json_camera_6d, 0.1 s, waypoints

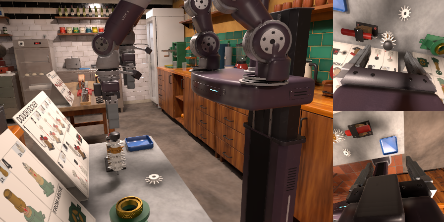R -154 -111 994, 3 97 25, -29 -23 93, 94. L -167 26 748, 3 97 26, 29 24 -93, 94. Base. Camera 420, -3 -97 -26
{"right": {"position": [-0.154, -0.111, 0.994], "rotation": [-0.956, 0.102, -0.276, -0.293, -0.229, 0.928], "gripper": 0.094}, "left": {"position": [-0.167, 0.026, 0.748], "rotation": [0.956, -0.103, 0.276, 0.293, 0.237, -0.926], "gripper": 0.094}, "base": [0.000, 0.000, 0.000]}

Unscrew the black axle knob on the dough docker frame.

{"right": {"position": [-0.155, -0.110, 0.995], "rotation": [-0.956, 0.103, -0.276, -0.293, -0.236, 0.927], "gripper": 0.094}, "left": {"position": [-0.165, 0.036, 0.751], "rotation": [0.956, -0.102, 0.276, 0.293, 0.237, -0.926], "gripper": 0.054}, "base": [0.000, -0.001, 0.000]}
